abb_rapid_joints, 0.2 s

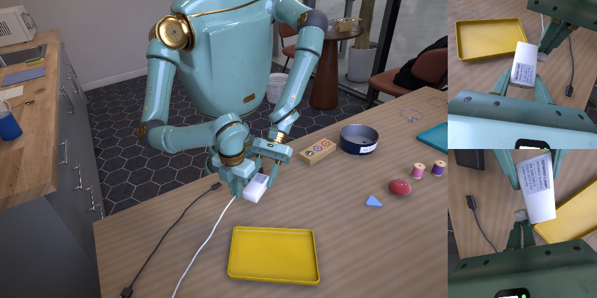R joints 30 37 -21 103 98 -141 -25, 448 -318 99, 0 0 -100, 96 27 0, 6. L joints 99 -23 -144 70 156 10 142, 459 -230 92, 24 -70 -67, -95 -31 -1, 45. Torso joints 337. Camera 913 -635 668, -68 43 -59, 60 79 -11
T_ROB_R: MoveAbsJ [29.7,36.8,-20.7,103.2,98.3,-140.9,-25.4], vmax, fine, tool0;
T_ROB_R: g_MoveTo 6.3;
T_ROB_L: MoveAbsJ [98.5,-22.6,-143.9,69.8,156.2,9.7,141.6], vmax, fine, tool0;
T_ROB_L: g_MoveTo 45.0;
Set_torso [337.5];

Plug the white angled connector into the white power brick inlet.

T_ROB_R: MoveAbsJ [28.4,37.0,-19.7,104.7,97.4,-139.6,-25.5], vmax, fine, tool0;
T_ROB_R: g_MoveTo 0.0;
T_ROB_L: MoveAbsJ [97.1,-21.3,-141.4,69.7,154.1,7.4,140.6], vmax, fine, tool0;
T_ROB_L: g_MoveTo 34.9;
